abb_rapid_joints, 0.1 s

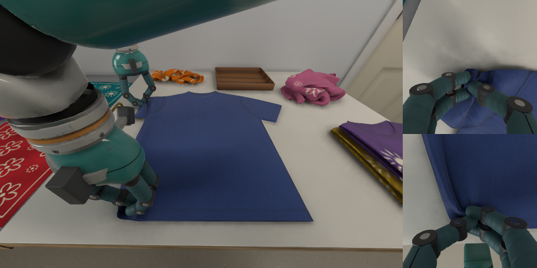R joints 87 11 -88 96 -104 78 14, 290 109 818, 0 0 -100, 1 -100 0, 0, tips 0 1 140, 12 3 144, -12 1 143. L joints 78 28 -69 40 -100 79 -34, 609 191 817, 1 2 -100, 50 -87 -1, 0, tips 0 5 142, 12 -7 145, -12 -6 144. Torso joints 486. Base. Head 0 42. Camera 192 0 1049, 74 0 -67, 0 -100 0
T_ROB_R: MoveAbsJ [86.7,10.6,-87.8,95.9,-103.6,77.6,13.9], vmax, fine, tool0;
T_ROB_R: g_MoveTo 0.0;
T_ROB_R: Set_thumb [0.0,1.2,140.3];
T_ROB_R: Set_index [11.5,2.9,143.7];
T_ROB_R: Set_middle [-11.5,0.8,143.0];
T_ROB_L: MoveAbsJ [78.5,28.4,-69.4,39.5,-99.9,78.9,-33.9], vmax, fine, tool0;
T_ROB_L: g_MoveTo 0.0;
T_ROB_L: Set_thumb [0.0,5.5,142.1];
T_ROB_L: Set_index [11.5,-6.9,144.9];
T_ROB_L: Set_middle [-11.5,-5.7,144.3];
Set_torso [486.0];
Set_base [0.0,0.0,0.0];
Set_head [-0.1,42.0];

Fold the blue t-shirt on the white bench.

T_ROB_R: MoveAbsJ [87.1,10.9,-87.5,96.4,-103.2,77.9,14.1], vmax, fine, tool0;
T_ROB_R: Set_thumb [0.0,16.2,131.1];
T_ROB_R: Set_index [11.5,-12.1,136.2];
T_ROB_R: Set_middle [-11.5,-12.5,136.2];
T_ROB_L: MoveAbsJ [78.8,28.8,-69.3,40.1,-99.7,79.3,-33.6], vmax, fine, tool0;
T_ROB_L: Set_thumb [0.0,-13.5,130.9];
T_ROB_L: Set_index [11.5,11.0,135.8];
T_ROB_L: Set_middle [-11.5,9.3,136.8];
Set_base [0.0,-0.2,0.0];
Set_head [-0.2,42.0];
